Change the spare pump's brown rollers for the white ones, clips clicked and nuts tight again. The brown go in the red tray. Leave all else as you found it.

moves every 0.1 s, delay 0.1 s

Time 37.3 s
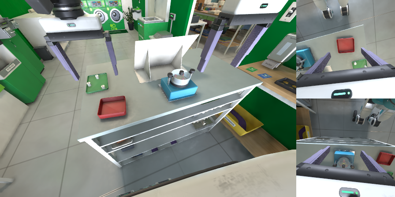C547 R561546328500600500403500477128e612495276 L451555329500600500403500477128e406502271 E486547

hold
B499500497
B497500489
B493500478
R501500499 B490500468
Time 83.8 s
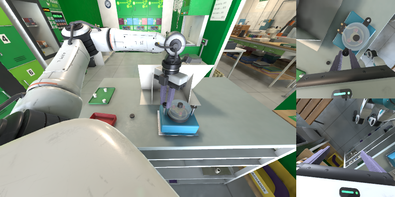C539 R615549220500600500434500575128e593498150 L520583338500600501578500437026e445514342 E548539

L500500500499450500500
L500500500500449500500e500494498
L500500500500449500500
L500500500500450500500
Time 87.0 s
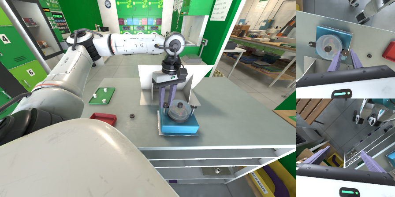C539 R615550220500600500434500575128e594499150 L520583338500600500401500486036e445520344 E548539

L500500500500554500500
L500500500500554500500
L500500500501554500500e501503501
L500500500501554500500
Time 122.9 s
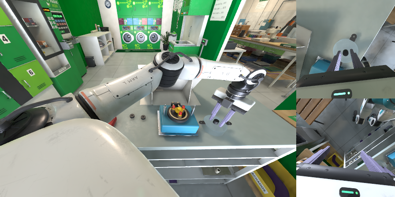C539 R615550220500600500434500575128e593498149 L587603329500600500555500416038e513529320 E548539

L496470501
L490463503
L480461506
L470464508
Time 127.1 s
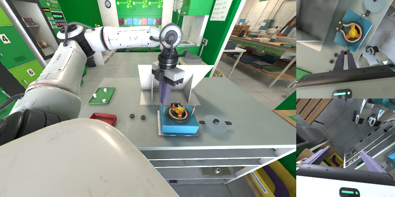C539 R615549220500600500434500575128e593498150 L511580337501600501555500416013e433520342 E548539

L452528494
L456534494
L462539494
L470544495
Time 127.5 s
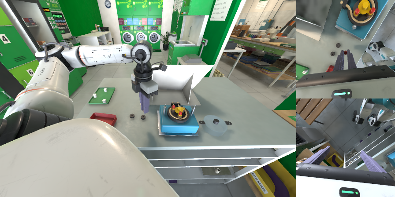C539 R615549220500600500434500575128e594498150 L491593334501600500555500416013e414534336 E548539

L477546497
L486540498
L494531499
L498519500
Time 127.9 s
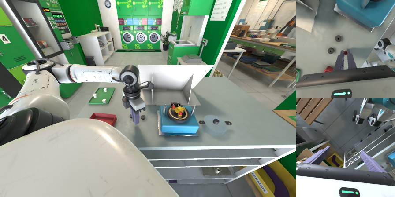C539 R615549220500600500434500575128e594498150 L482611333500600500555500416013e408540331 E548539

L499509500500500500513
hold
L500501500
hold
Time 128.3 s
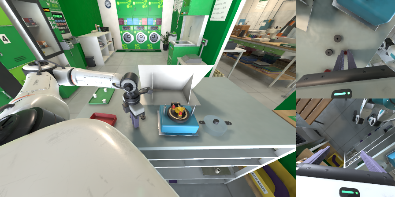C539 R615549220500600500434500575128e594498150 L482615333500600500555500416026e407540331 E548539

hold
hold
L500498500
L501494500
L502484500500503500500
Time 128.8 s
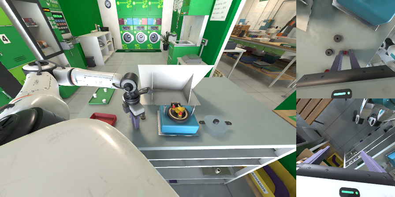C539 R615549220500600500434500575128e593498150 L482615333500600500555500416026e407540331 E548539

L504473501500507500500
L511464502500510500500
L518460503500511500500
L526460505500512500500e527474515
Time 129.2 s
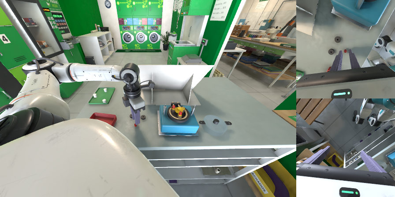C539 R615549220500600500434500575128e594498150 L486602333500600500545500411026e412536334 E548539

L532463506500513500500
L536466507500513500500
L539472507499513500500
L543476508500513500500
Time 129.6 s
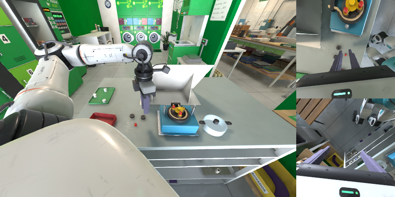C539 R615549220500600500434500575128e593498150 L500585336500600500526500404026e427523341 E548539

L545480508500513500500
L546486508500514500500
L546492508500515499500
L540500507501516499500
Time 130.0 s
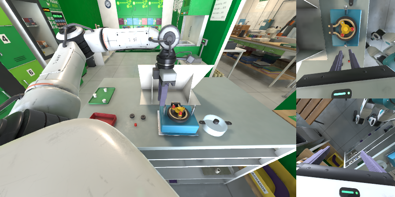C539 R615549220500600500434500575128e593498150 L520578339499600499506500400026e448515343 E548539

L532508506501516499500
L519513505500513499500e517501501
L509514503500509499500
L503510501501505499500
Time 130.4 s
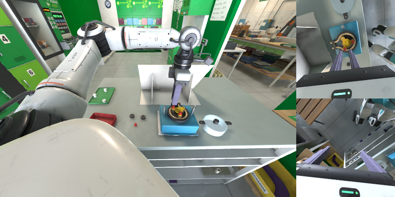C539 R615550220500600500434500575128e593498150 L532582341499600499484499401026e457515343 E548539

L500505500
hold
L500501500
hold
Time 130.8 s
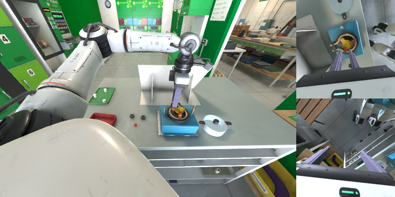C539 R615550220500600500434500575128e594498150 L532584341500600500481500402026e457516344 E548539

L500500500
L500500500
L500505500
L500511500
L499513500
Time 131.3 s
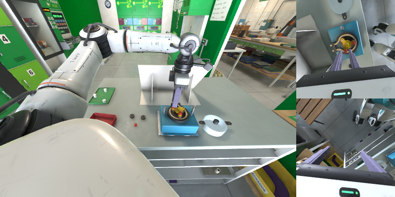C539 R615550220500600500434500575128e594498150 L532585341500600500481500402026e457517344 E548539

L500511500499500500482
L500507500
L500503500
hold
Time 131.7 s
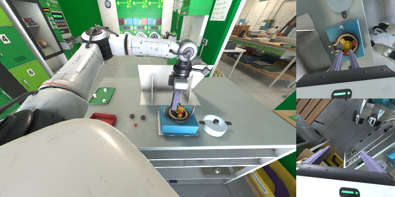C539 R615550220500600500434500575128e594498150 L532589341500600500481500402022e457518344 E548539

hold
hold
hold
L500494500
L499486500
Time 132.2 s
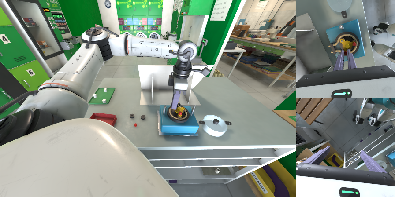C539 R615550220500600500434500575128e593498149 L532589341500600500481500402013e457518344 E548539

L495475499
L489470499
L477476498
L465487496
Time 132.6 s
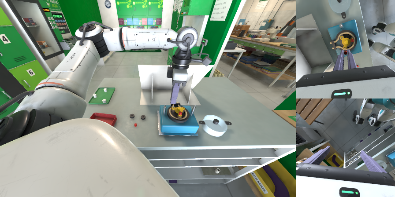C539 R615550220500600500434500575128e593498150 L527578341500600500481500402013e451515344 E548539

L456501496e458507497
L451512496
L450520495500500501500
L451525495
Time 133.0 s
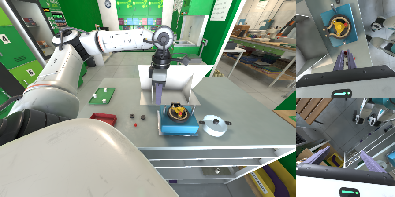C539 R615550220500600500434500575128e594498150 L506582339501600500481501402013e431522342 E548539

L453528496
L454530496
L456532496
L458534496
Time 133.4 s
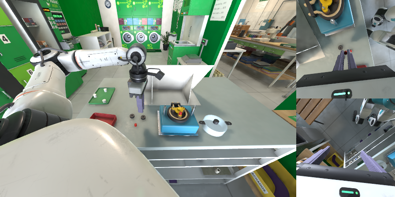C539 R615550220500600500434500575128e594498150 L486595337501600500481500402013e411536334 E548539

L461536496
L465537497e469526470
L474533498e479520476
L485527498
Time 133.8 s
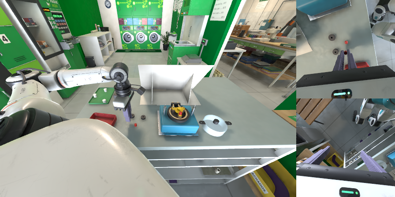C539 R615549220500600500434500575128e594498150 L471610336500600500481500402013e397547321 E548539

L493517499
L498508500500500500513
hold
hold
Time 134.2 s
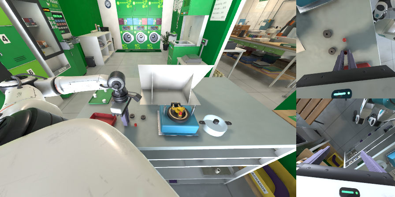C539 R615549220500600500434500575128e593498150 L469615336500600500481500402013e396548320 E548539

hold
hold
hold
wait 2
L500498500
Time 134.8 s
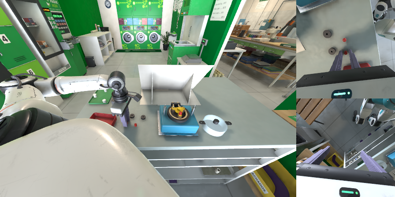C539 R615549220500600500434500575128e593498150 L469615336500600500481500402026e396548320 E548539

L500495500
L503485500500505500500
L507474499500510500500
L517465499500514500500
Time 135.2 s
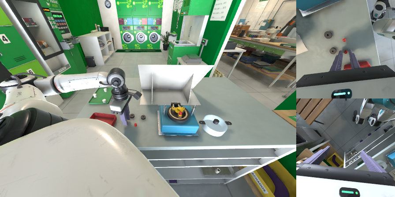C539 R615549220500600500434500575128e594498150 L471608336500600500474500403026e397547321 E548539

L527461498500516500500
L536462498500517501500
L541465497500516501500
L544469496500515500500
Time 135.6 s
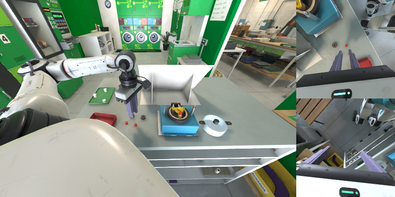C539 R615549220500600500434500575128e593498150 L485592335499600501451500413026e411535334 E548539

L546472496499515499500e545466521
L548476496499514499500e546465516
L549479497500514499500
L551482496500515499500
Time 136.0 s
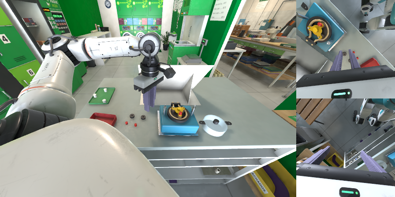C539 R615550220500600500434500575128e593498150 L506581333500600500433500426026e432521342 E548539

L552485496500516499500
L551491497500517500500
L548496497500518500500
L540505497500518499500
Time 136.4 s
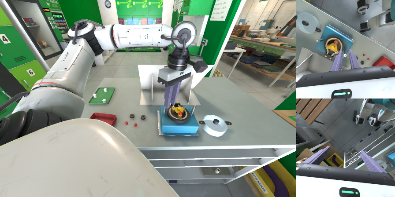C539 R615550220500600500434500575128e593498150 L529576331499600499416499446026e455514343 E548539

L531512498501517498500
L518516500501514498500e515504500
L508515500500511499500e506503500
L503511500
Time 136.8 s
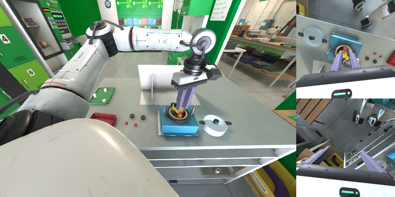C539 R615549220500600500434500575128e593498150 L538582330500600500406500466026e464515343 E548539

L501506500
hold
hold
hold
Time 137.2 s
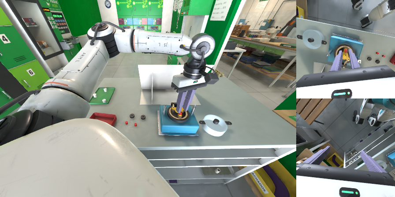C539 R615549220500600500434500575128e593498150 L538583330500600500406500467026e464515343 E548539

L499505501
L499511501
L500513500
L500511500500501500481
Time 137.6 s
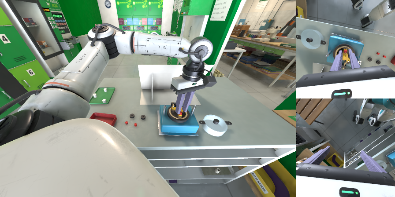C539 R615549220500600500434500575128e593498150 L538587330500600500406500466026e464517343 E548539

L500507500
L500504500
hold
hold
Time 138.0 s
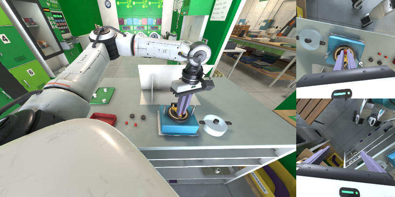C539 R615549220500600500434500575128e594498150 L538589330500600500406500467013e464518344 E548539

hold
hold
L500495500
L498488500500499500500
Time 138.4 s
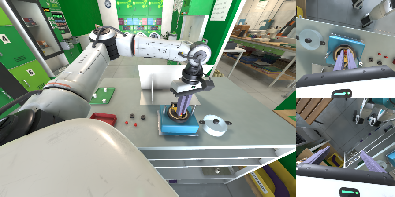C539 R615549220500600500434500575128e593498150 L538588330500600500406500467013e464518343 E548539

L492479499500497500500
L482477498500494500500
L469481498500493500500
L457487497500493501500
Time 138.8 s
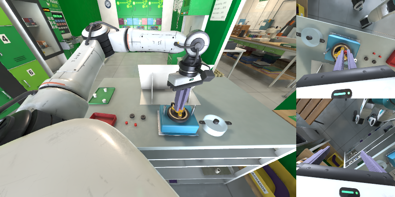C539 R615549220500600500434500575128e593498150 L530580330501600500408501460013e456515343 E548539

L451497497500493501500e454506499
L450508497500493501500e452511497
L453520497499494501500e455517495
L458529497499494501500
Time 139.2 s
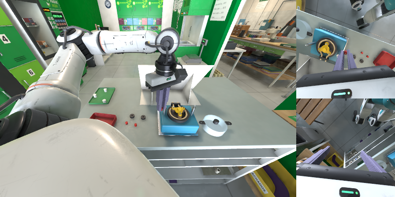C539 R615550220500600500434500575128e594498150 L509583329501600500413501451013e435520342 E548539

L466537498500494501500
L474544498500495501500
L483547498500496501500
L489546499500497500500
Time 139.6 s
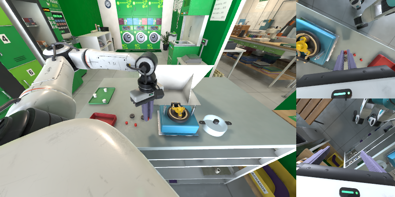C539 R615549220500600500434500575128e594498150 L497601328500600500417500444013e423531340 E548539

L494539500500498500500
L497530500500498500500
L499518500
L500508500500500499513
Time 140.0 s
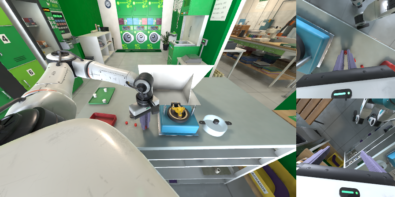C539 R615549220500600500434500575128e593498150 L495615328499600500418499442013e423534340 E548539

hold
hold
hold
hold
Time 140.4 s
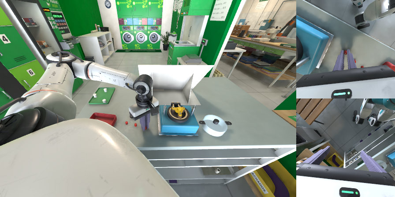C539 R615549220500600500434500575128e593498150 L495615328500600500418500442026e422535340 E548539

hold
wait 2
L500498500
L500494500
L501482500
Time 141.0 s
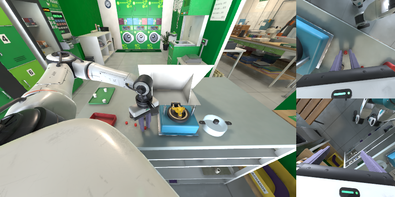C539 R615549220500600500434500575128e593498150 L495615328500600500418500442026e422535340 E548539

L502470500e501491499
L505459501500501500500e504486500
L510452503500502500500e510483502
L517452504500502501500e519479505
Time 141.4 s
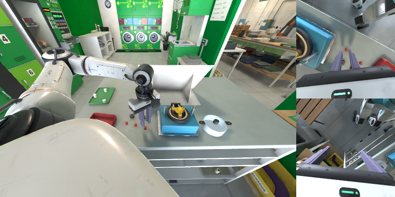C539 R615550220500600500434500575128e594499150 L497600328501600500418501443026e423530340 E548539

L524454506500502501500
L532459508500503500500
L539467509500503500500
L546478510500503500500
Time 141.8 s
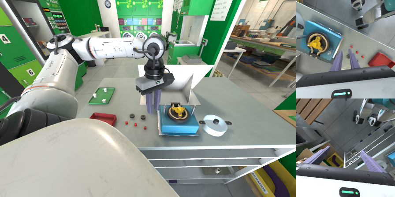C539 R615549220500600500434500575128e593498150 L509580331500600500416500446026e437519343 E548539

L550489511500503500500
L550501512500503500500e547489501
L547511512500504499500e543494499
L534519509501504499500e531502500
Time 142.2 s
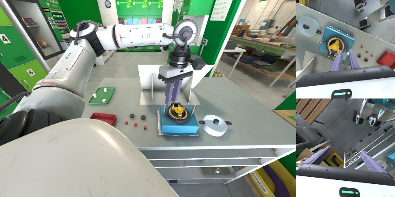C539 R615549220500600500434500575128e593498150 L530577335499600499413499450026e458514343 E548539

L520521505501503499500
L509515503
L503508502
hold
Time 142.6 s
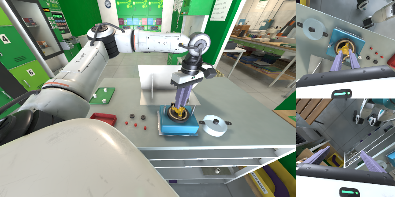C539 R615550220500600500434500575128e593498150 L538584337500600500411500454026e464516343 E548539

hold
L499500500
hold
L500501500
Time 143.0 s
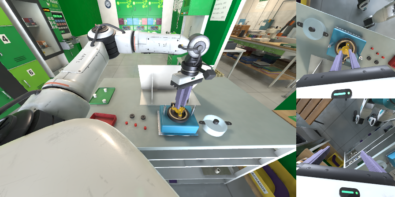C539 R615550220500600500434500575128e594498150 L538584337500600500411500454026e463516343 E548539

L500505500
L500510500
L500512500
L500510499500500500483
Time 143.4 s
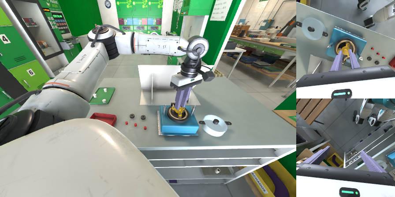C539 R615550220500600500434500575128e594498150 L538587338500600500411500454026e463518344 E548539

L500506499
L500503500
hold
hold
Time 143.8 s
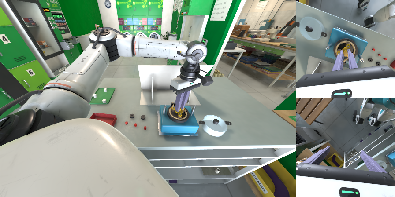C539 R615550220500600500434500575128e594498150 L538590337500600500411500454016e464519344 E548539

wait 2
L500492500
L499482501500499500500
L494472502500494500500
L486468504500489500500
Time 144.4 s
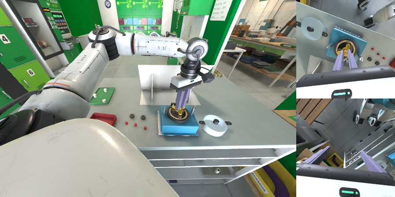C539 R615550220500600500434500575128e593498150 L538584338500600500412500452016e462516343 E548539

L474474507500486500500
L462484510500485501500
L453495513500486501500e456505499
L450503514500487501500e452510497
